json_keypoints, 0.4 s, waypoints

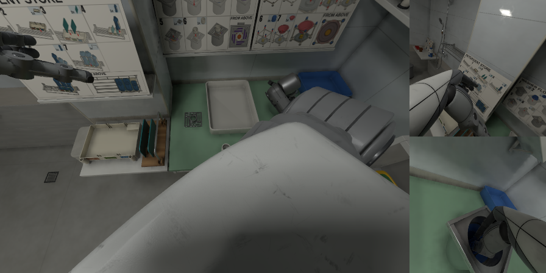R 244 -790 64, -9 4 -100, 3 -100 -4, 0, tips 17 40 134, 17 62 135, 7 48 68, -11 47 59. L 403 -19 634, 27 -76 -59, -94 -34 0, 104, tips 9 10 133, 25 -112 135, 7 -113 135, -11 -113 131. Base. Camera 101 -43 780, 35 -32 -88, -67 -74 0
{"right": {"points": [254.3, -794.8, 183.0, 243.2, -780.4, 64.0, 243.9, -800.3, 63.2], "thumb": [16.8, 39.9, 134.3], "index": [17.2, 61.7, 135.4], "middle": [7.1, 48.3, 67.7], "ring": [-11.0, 46.8, 59.0]}, "left": {"points": [370.7, 73.0, 704.4, 345.2, -39.5, 634.3, 461.6, 2.4, 634.0], "thumb": [8.8, 9.9, 133.1], "index": [24.9, -112.5, 134.8], "middle": [6.5, -112.5, 135.3], "ring": [-11.3, -113.2, 131.3]}, "base": [0.0, 0.0, 0.000]}

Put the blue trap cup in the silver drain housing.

{"right": {"points": [252.3, -797.3, 181.6, 242.1, -782.1, 62.6, 242.8, -802.1, 61.7], "thumb": [19.8, 53.1, 130.2], "index": [20.1, 47.6, 130.0], "middle": [7.1, 48.5, 67.8], "ring": [-11.1, 46.4, 60.3]}, "left": {"points": [370.4, 70.9, 704.6, 345.1, -41.6, 634.5, 461.5, 0.2, 634.3]}, "base": [0.0, -0.1, 0.000]}
